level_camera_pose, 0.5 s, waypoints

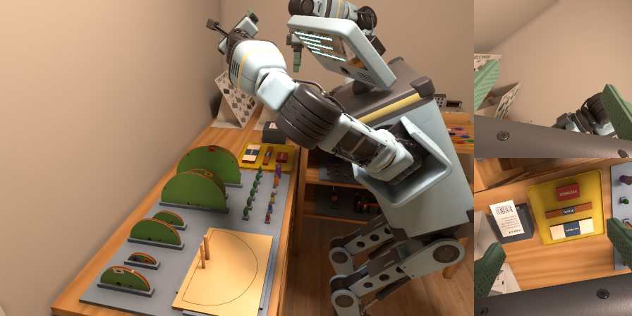R 230 240 1247, 0 100 0, -23 0 -97, 110. L -4 80 1035, -5 -19 98, 73 -68 -9, 110. Base. Camera 635, -1 46 89, 100 2 0
R558560562500600500477500403110 L499520509495481598573432491110 B500500500

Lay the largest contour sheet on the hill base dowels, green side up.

L481535496449494586480404482110
